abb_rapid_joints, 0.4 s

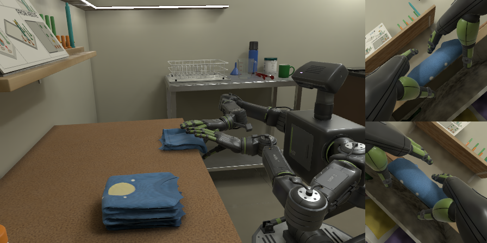R joints 102 47 -90 134 -156 67 -99, 494 -65 771, 64 20 -74, 68 30 67, 95, tips 16 33 127, 25 134 108, 5 151 104, -17 143 100, -38 123 85. L joints 82 37 -77 134 5 -81 75, 492 29 773, 76 -19 -62, -58 24 -78, 96, tips 15 -33 127, 26 -141 99, 4 -151 104, -18 -142 100, -38 -123 85. Torso joints 33. Base. Camera 687 977 1187, -12 -95 -29, -99 13 -2
T_ROB_R: MoveAbsJ [102.1,47.4,-90.0,133.6,-155.8,66.8,-99.0], vmax, fine, tool0;
T_ROB_R: g_MoveTo 94.7;
T_ROB_R: Set_thumb [15.9,32.5,127.1];
T_ROB_R: Set_index [25.4,133.5,107.7];
T_ROB_R: Set_middle [4.7,150.9,104.3];
T_ROB_R: Set_ring [-17.0,142.6,99.8];
T_ROB_R: Set_little [-38.1,123.3,84.7];
T_ROB_L: MoveAbsJ [82.5,36.5,-76.8,134.5,5.1,-80.9,75.1], vmax, fine, tool0;
T_ROB_L: g_MoveTo 96.0;
T_ROB_L: Set_thumb [15.2,-33.4,127.0];
T_ROB_L: Set_index [26.2,-141.3,99.4];
T_ROB_L: Set_middle [4.5,-151.5,104.2];
T_ROB_L: Set_ring [-17.5,-141.7,100.3];
T_ROB_L: Set_little [-38.2,-123.2,84.8];
Set_torso [33.4];
Set_base [0.0,0.0,0.0];

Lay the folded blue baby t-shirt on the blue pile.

T_ROB_R: MoveAbsJ [102.8,47.2,-89.6,132.5,-154.5,66.1,-99.7], vmax, fine, tool0;
T_ROB_R: g_MoveTo 96.0;
T_ROB_R: Set_thumb [15.2,33.9,126.9];
T_ROB_R: Set_index [25.4,137.3,103.1];
T_ROB_R: Set_middle [4.7,151.0,104.2];
T_ROB_R: Set_ring [-16.9,142.6,99.8];
T_ROB_R: Set_little [-38.0,123.3,84.7];
T_ROB_L: MoveAbsJ [83.3,36.5,-75.8,133.4,6.7,-80.1,74.4], vmax, fine, tool0;
T_ROB_L: Set_thumb [14.7,-32.5,127.4];
T_ROB_L: Set_index [26.2,-140.8,99.2];
T_ROB_L: Set_middle [4.5,-150.7,104.1];
T_ROB_L: Set_ring [-17.4,-141.8,100.1];
T_ROB_L: Set_little [-38.2,-123.3,84.8];
Set_base [0.1,0.0,0.0];
